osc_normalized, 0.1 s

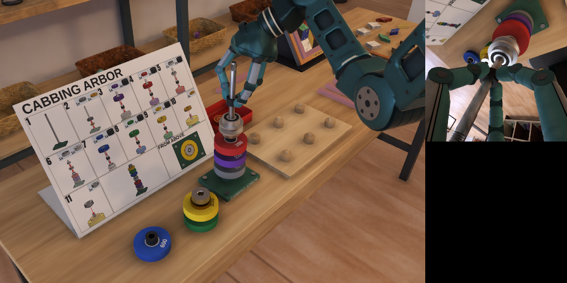R 515 -88 233, 8 39 -92, -94 -28 -20, 16, tips 0 -19 151, 8 4 147, -18 11 152. Base. Camera 78 521 694, 50 -61 -61, -77 -64 0

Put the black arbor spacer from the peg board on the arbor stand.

[0.005, -0.001, -0.054, 0.000, 0.000, 0.000, 0.98, 0.000, 0.000, 0.000, 0.000, 0.000, 0.000, 0.000, 0.000, 0.000, 0.000, 0.000, 0.000]
